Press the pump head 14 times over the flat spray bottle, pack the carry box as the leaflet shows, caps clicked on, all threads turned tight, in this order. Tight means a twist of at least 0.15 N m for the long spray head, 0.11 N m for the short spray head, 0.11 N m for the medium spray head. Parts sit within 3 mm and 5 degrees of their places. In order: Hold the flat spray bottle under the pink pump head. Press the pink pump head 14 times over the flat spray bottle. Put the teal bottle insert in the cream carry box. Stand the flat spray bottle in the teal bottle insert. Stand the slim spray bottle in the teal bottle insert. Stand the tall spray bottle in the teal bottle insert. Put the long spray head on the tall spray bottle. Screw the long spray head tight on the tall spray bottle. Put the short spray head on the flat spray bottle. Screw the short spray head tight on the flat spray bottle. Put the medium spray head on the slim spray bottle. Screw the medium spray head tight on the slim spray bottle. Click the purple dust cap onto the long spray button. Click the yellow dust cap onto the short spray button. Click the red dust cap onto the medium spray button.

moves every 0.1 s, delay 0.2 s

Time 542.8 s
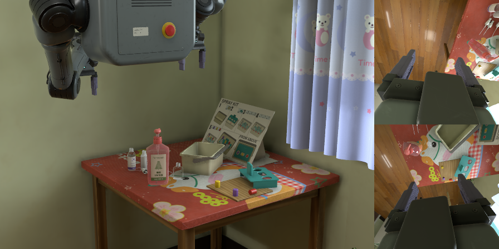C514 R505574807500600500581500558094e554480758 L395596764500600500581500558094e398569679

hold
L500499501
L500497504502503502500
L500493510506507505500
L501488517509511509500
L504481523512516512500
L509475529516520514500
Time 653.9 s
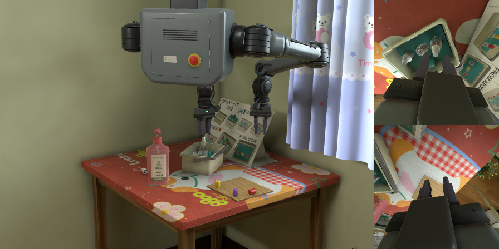C514 R583651826500600500598500479030e630556776 L520662867500600500579500562033e466543854

L500500500500447500500
L500501499500446500500
L500501500500447500500
L500501500500447500500
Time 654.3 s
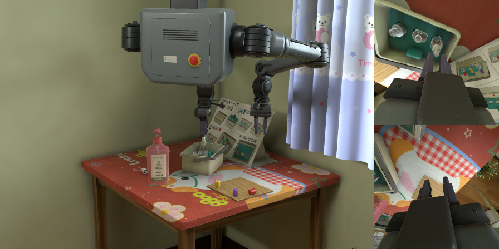C514 R583651826500600500598500479030e630556776 L520663867500600500499500600018e460551854

L500501500500447500500
L500500500500447501500
L500500500500447501500
L500500500501447500500
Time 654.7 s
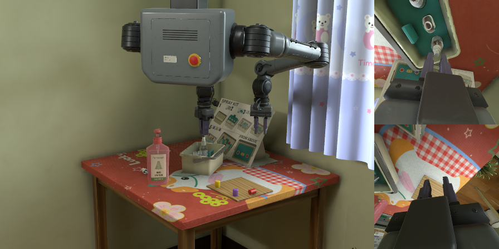C514 R583651826500600500598500479030e630556776 L520663867500600499427500568018e457558853

L500501500501448500500
L500501500500447500500e497510497
L500500500500447500500
L500500500500447500500
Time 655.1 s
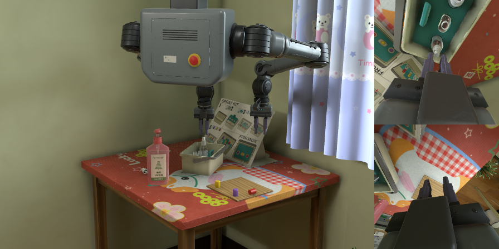C514 R583651826500600500598500479030e630556776 L520663867500600500400500504018e455563852

L500501500500447500500
L500500500500447500500e500504499
L500500500500447500500e501499501
L500500500500447500500e501498501
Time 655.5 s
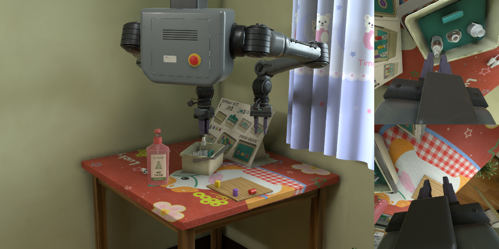C514 R583651826500600500598500479030e630556776 L520663867500600500428500430018e454568850

L500500500500447500500
L501500500500447500500e501500500
L500501500500447500500
L500499500500447500500e500499500
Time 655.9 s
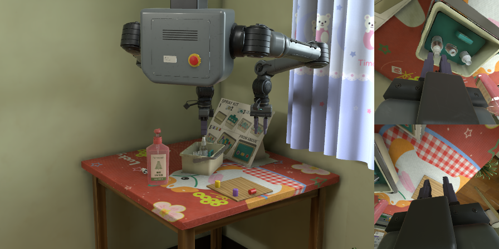C514 R583651826500600500598500479030e630556776 L520663867500600500512500401018e454568850

L499500499500447500500e501496501
L498500500499450500500e498498501
L486501495495463499500
L474500490491478497500
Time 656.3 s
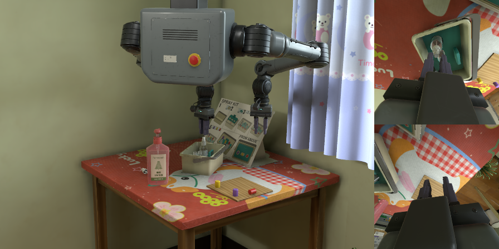C514 R583651826500600500598500479030e630556776 L519663867500600499579500439018e454567850

L467500488489485496500
L467499489489486497500
L468499488489486497500
L468500488489486497500
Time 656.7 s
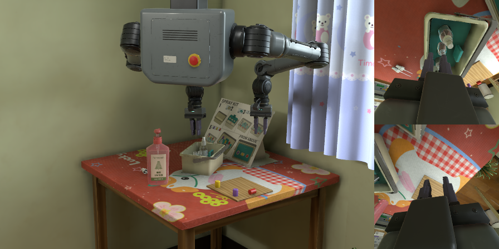C514 R583651826500600500598500479030e630556776 L507663862506599486593489465018e438570849

L467500488488486498500
L468499488488486499500e471494494
L469499489488487499500e472489495
L468499489487487499500e474494493
